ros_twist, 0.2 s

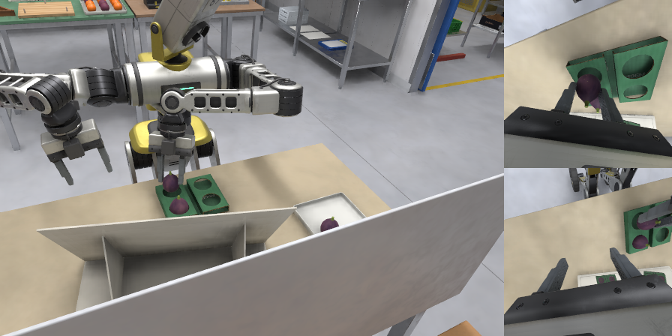R 349 -283 149, -1 17 -98, -3 98 17, 78. L 328 -91 66, 30 -16 -94, 47 88 0, 43. Base. Camera 1113 -237 712, -71 35 -61, 39 92 7

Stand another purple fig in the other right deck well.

right_twist: {linear: {x: 0.000, y: 0.000, z: 0.000}, angular: {x: 0.00, y: 0.00, z: 0.00}}
right_gripper: {position: 0.079}
left_twist: {linear: {x: 0.005, y: 0.003, z: -0.068}, angular: {x: 0.00, y: 0.00, z: 0.00}}
left_gripper: {position: 0.041}
cmd_vel: {linear: {x: 0.000, y: 0.000}, angular: {z: 0.00}}
